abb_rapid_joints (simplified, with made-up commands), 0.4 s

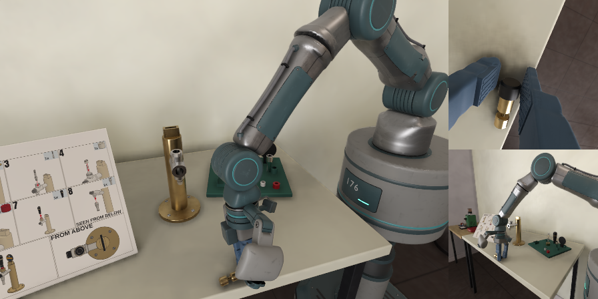R joints -12 53 84 14 46 2, 632 169 16, -8 16 -98, 1 99 16, 28. Torso joints 219. Base. Camera 823 519 497, -32 -84 -43, -93 36 -2
MoveAbsJ [-11.8,53.4,84.2,13.7,45.7,2.0], v10, fine, tool0;
g_MoveTo 27.6;
Set_torso [218.5];
Set_base [0.0,0.0,0.0];

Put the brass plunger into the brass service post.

MoveAbsJ [-11.8,53.4,84.1,13.6,45.9,2.1], v10, fine, tool0;
g_MoveTo 15.6;
Set_base [0.0,-0.1,0.0];
